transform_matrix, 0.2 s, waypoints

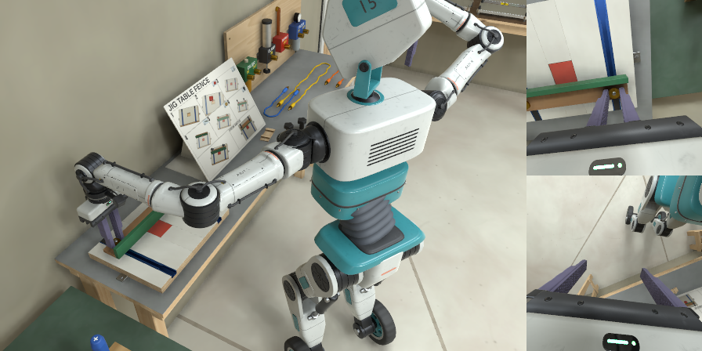R 310 -340 292, -1 0 -100, 0 100 0, 128. L 204 729 55, 0 0 -100, -55 84 0, 25. Base. Camera -721 755 965, 68 -37 -63, -48 -88 0
right matrix: -1.000 -0.001 -0.007 0.310 -0.001 1.000 0.003 -0.340 0.007 0.003 -1.000 0.292; gripper: 0.128
left matrix: -0.837 -0.547 -0.001 0.204 -0.547 0.837 0.000 0.729 0.001 0.000 -1.000 0.055; gripper: 0.025
base: 0.000 0.000 0.000

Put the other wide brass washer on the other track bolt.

left matrix: -0.837 -0.547 0.000 0.204 -0.547 0.837 0.000 0.729 0.000 0.000 -1.000 0.050; gripper: 0.000
